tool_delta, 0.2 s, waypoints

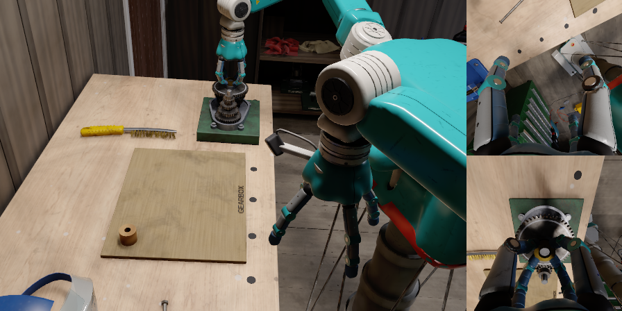R 20 615 1197, 0 100 0, 67 0 -74, 24, tips 0 -18 122, 19 0 122, 0 20 122, -18 0 122. L 146 446 447, 0 100 0, -29 0 96, 126, tips 0 73 123, 73 0 123, 0 -73 123, -73 0 123. Camera 1628, 3 59 80, 100 -5 0

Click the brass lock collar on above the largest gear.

R499500497500501500486t500528481i464500474m500462471r537501472 L501500500500500500500
